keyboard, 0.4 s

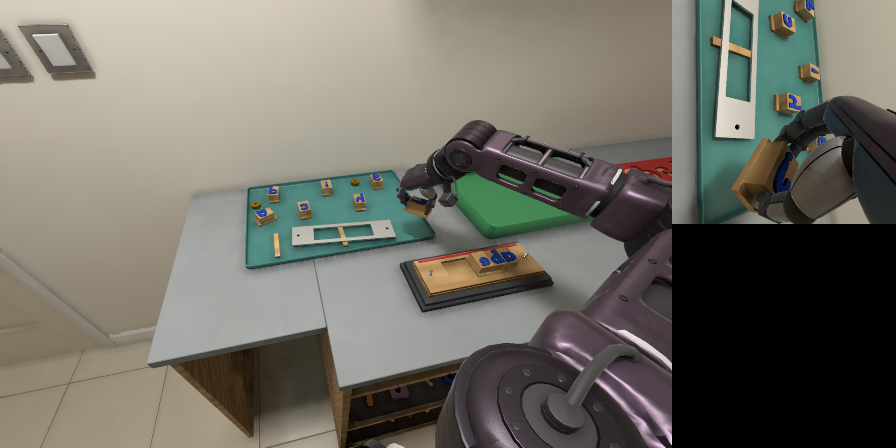R 184 390 484, 31 93 21, -80 14 59, 37, tips 13 15 104, 20 65 105, 5 65 105, -8 36 47, -18 35 43. Base. Head -37 43. Camera 519, 0 68 73, 100 0 0

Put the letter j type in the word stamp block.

> d64 f20 s74 i2 e28 l2 x15
